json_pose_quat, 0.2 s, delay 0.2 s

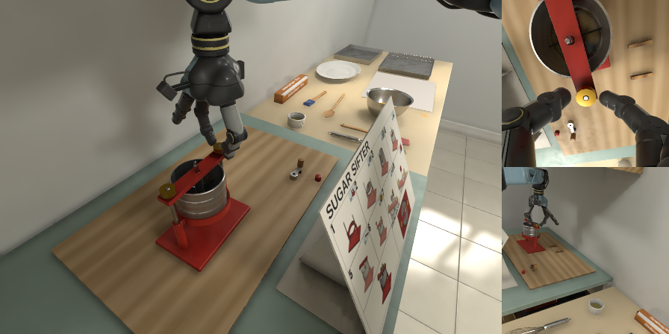R 704 -99 211, 0 0 -100, 94 -34 -1, 37, tips 0 -31 176, 30 124 157, 0 29 178, -30 124 157. Camera 432 248 510, 38 -67 -64, -87 -50 1
{"arm": {"position": [0.704, -0.099, 0.211], "rotation": [0.003, -0.819, -0.574, 0.001], "gripper": 0.037, "thumb": [0.000, -0.031, 0.176], "index": [0.030, 0.124, 0.157], "middle": [0.000, 0.029, 0.178], "ring": [-0.030, 0.124, 0.157]}}

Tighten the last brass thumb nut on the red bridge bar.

{"arm": {"rotation": [0.003, -0.578, -0.816, 0.001], "gripper": 0.036, "index": [0.030, 0.124, 0.158], "ring": [-0.030, 0.125, 0.157]}}
